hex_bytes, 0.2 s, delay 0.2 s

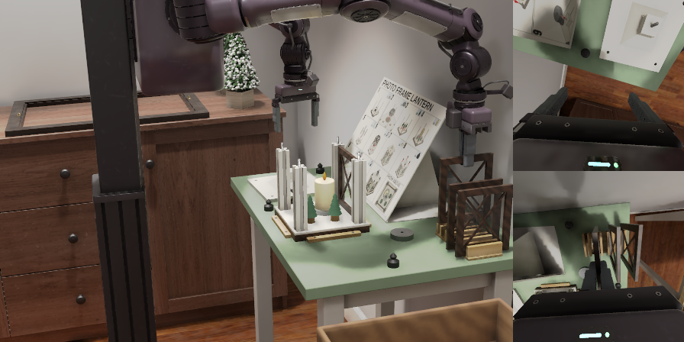R 432 493 1532, 1 100 0, 24 0 -97, 7. L 94 546 2088, 0 100 0, -90 0 -43, 110. Base. Camera 682, -1 31 95, 100 4 0

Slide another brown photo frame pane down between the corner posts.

6FE6EF625800800800FFF800800800800800800000800800800
